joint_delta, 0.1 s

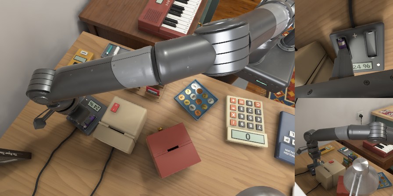R joints 13 66 -51 58 53 81 127, 674 -392 49, 2 15 -99, -7 -99 -15, 0. Camera 703 -129 633, -34 -19 -92, -51 86 1

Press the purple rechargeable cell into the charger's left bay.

R500509505504503490497500
